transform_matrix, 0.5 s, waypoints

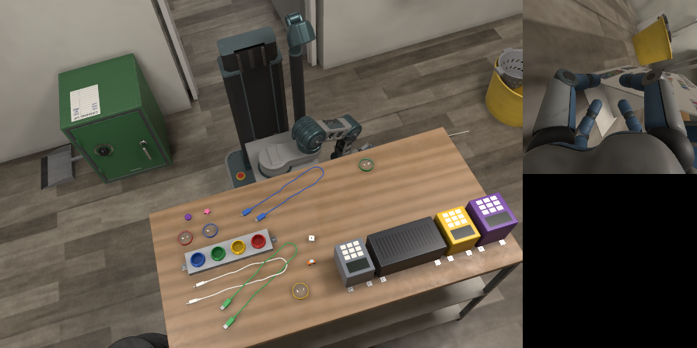R -70 549 112, -29 88 -38, 88 40 25, 50, tips 0 -34 157, 35 0 157, 0 35 158, -34 0 157. Base. Camera 1169 -155 2186, -53 4 -84, 26 96 -12
matrix: -0.370 0.882 -0.292 -0.070 0.263 0.401 0.877 0.549 0.891 0.248 -0.381 0.112; gripper: 0.050; thumb: 0.000 -0.034 0.157; index: 0.035 0.000 0.157; middle: 0.000 0.035 0.158; ring: -0.034 0.000 0.157
base: 0.000 0.000 0.000

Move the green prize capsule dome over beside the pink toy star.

matrix: -0.370 0.882 -0.292 -0.070 0.263 0.401 0.877 0.550 0.891 0.248 -0.380 0.236; index: 0.035 0.000 0.158
